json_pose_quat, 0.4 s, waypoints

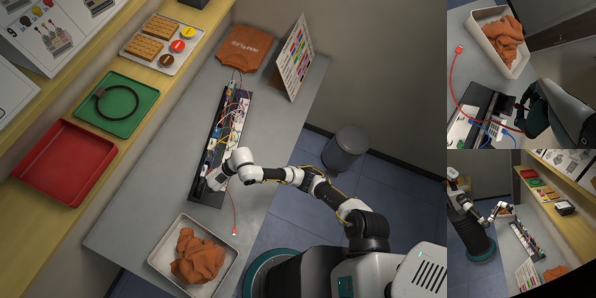R 498 -384 221, 34 -34 -88, 50 85 -14, 2, tips 18 34 107, 19 57 108, 7 45 65, -10 42 58, -22 41 52. Base. Camera 437 31 1352, 2 -45 -89, -100 -9 2
{"arm": {"position": [0.498, -0.384, 0.221], "rotation": [0.215, 0.239, 0.938, -0.128], "gripper": 0.002, "thumb": [0.018, 0.034, 0.107], "index": [0.019, 0.057, 0.108], "middle": [0.007, 0.045, 0.065], "ring": [-0.010, 0.042, 0.058], "little": [-0.022, 0.041, 0.052]}, "base": [0.000, 0.000, 0.000]}

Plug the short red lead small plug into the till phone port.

{"arm": {"position": [0.551, -0.392, 0.206], "rotation": [0.332, 0.133, 0.931, -0.074], "gripper": 0.000, "thumb": [0.018, 0.043, 0.102], "index": [0.020, 0.049, 0.103], "middle": [0.007, 0.045, 0.063], "ring": [-0.010, 0.043, 0.057], "little": [-0.021, 0.042, 0.051]}}
